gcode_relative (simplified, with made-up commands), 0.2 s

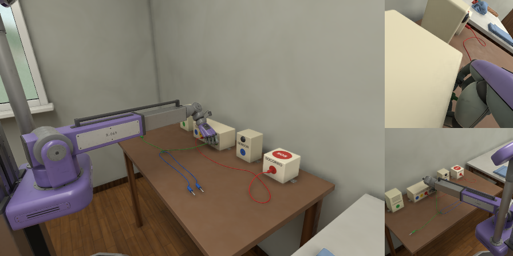R 783 149 33, 15 2 -99, 9 -100 -1, 1, tips 17 32 104, 18 64 105, 7 32 70, -8 28 65, -17 31 57. Base. Camera 244 -828 549, 37 86 -34, 91 -41 -5

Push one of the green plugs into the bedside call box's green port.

G91 G1 X-0.1 Y-0.2 Z0.5 A0.0 B0.0 C0.0 S6.8
M100 (middle) -0.5 3.0 9.2
M100 (ring) -0.4 1.6 4.5
M100 (little) -0.9 -0.2 5.7
